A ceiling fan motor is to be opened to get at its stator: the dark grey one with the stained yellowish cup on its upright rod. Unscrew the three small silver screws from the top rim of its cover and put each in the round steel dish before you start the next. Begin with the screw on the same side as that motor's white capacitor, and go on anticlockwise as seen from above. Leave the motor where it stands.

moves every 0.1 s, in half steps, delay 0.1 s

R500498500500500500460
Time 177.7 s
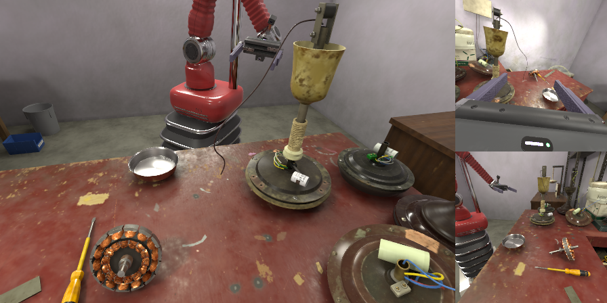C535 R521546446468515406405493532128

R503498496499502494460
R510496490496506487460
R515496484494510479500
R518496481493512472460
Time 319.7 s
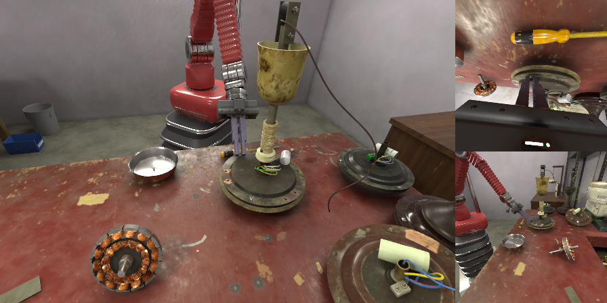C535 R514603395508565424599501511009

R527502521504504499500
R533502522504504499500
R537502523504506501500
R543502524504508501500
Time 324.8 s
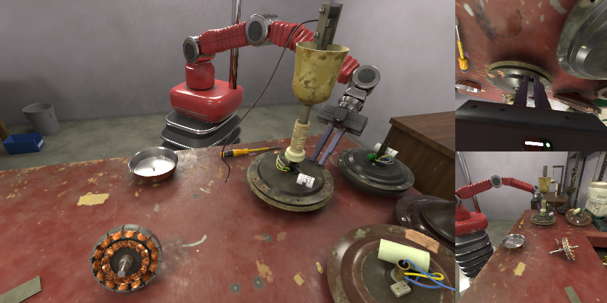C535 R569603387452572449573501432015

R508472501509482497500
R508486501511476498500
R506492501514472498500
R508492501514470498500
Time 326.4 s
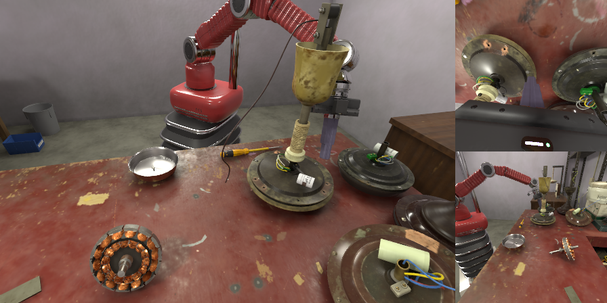C535 R575599387497592462599507509000

R500504500516470499500
R502504500515470496500
R500502500513472496500
R500504500513474498500
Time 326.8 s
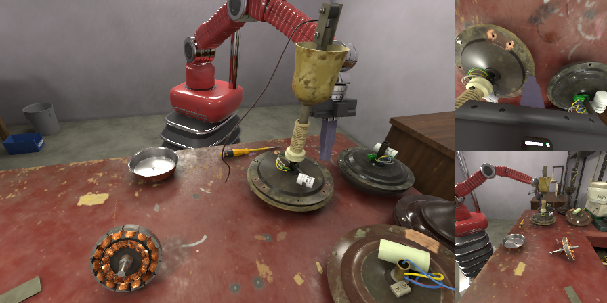C535 R575600387505596472595504531000

R500500500510480500500
R500500500508484499500
hold
R500498500
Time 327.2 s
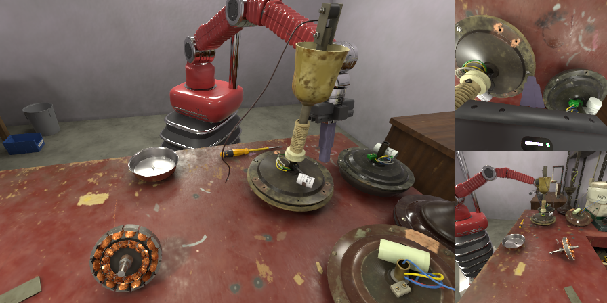C535 R575601387509597480590501544000

hold
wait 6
R493504503
R487508506
R487508504
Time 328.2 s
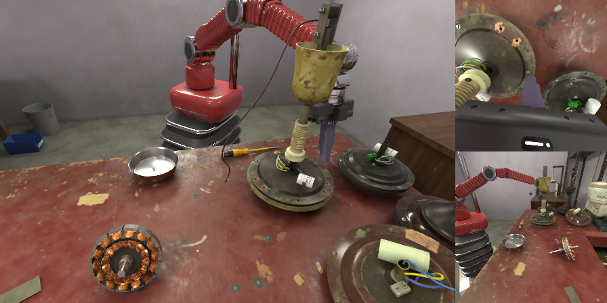C535 R574601387509597480590501544000

R496504499
hold
hold
R500498500
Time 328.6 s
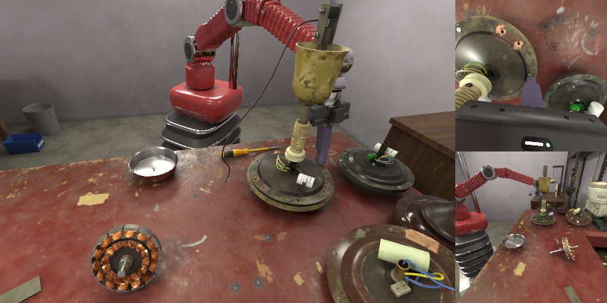C535 R573603387509597480590501544000

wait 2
R500500500
hold
R500500498
hold
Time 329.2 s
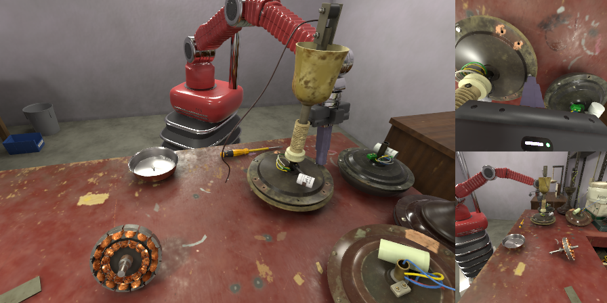C535 R573603387509597480590501544000

R500498500
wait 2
R500500500
hold
R500500500
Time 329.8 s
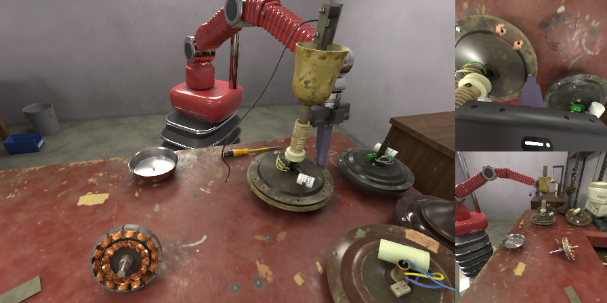C535 R573604387509597480590501544000

hold
hold
R502500498
hold
hold
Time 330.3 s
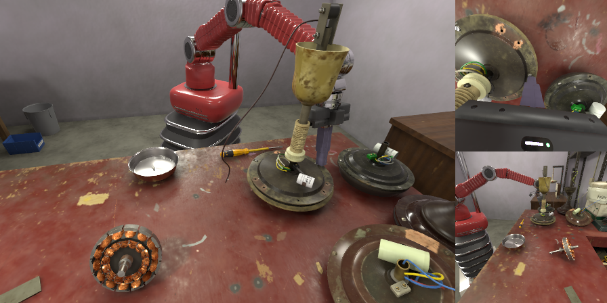C535 R573604387509598480590501544000

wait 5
R500496500
R502490500
R511492506
R520496512
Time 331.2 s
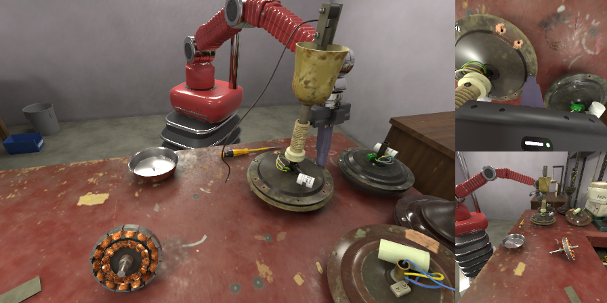C535 R574603387509598480590501544000

R517504509
R506508503
R496508497
R492502499
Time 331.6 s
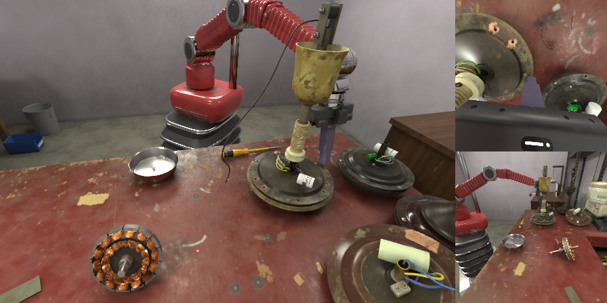C535 R575605388509597480590501544000

R491498505
R490498510
R489498516
R489498516
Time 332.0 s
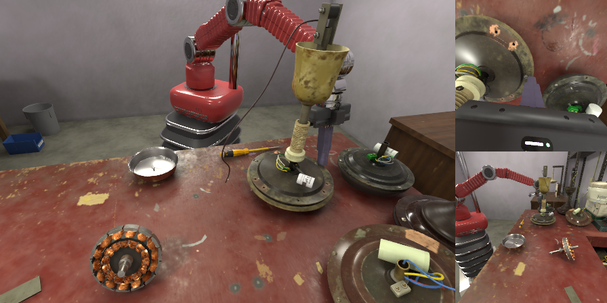C535 R574605390510597479590500544000

R496498513
R503498505
R512498492
R511498482
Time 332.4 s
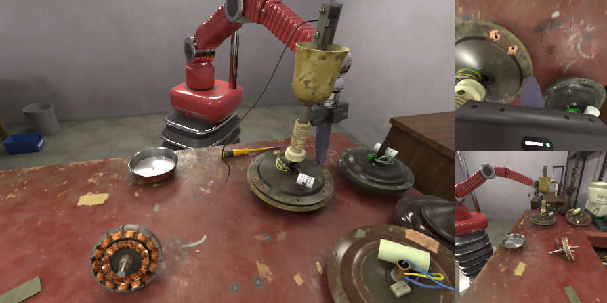C535 R575605390509597480590501544000

R505498483
R496498489
R491498503
R490498510
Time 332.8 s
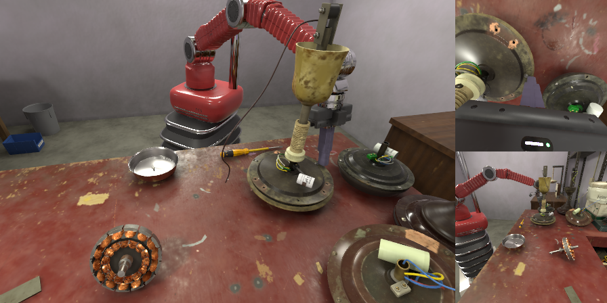C535 R575605388510597480590500544000

R489498516
R489498514
R496498511
R503500507
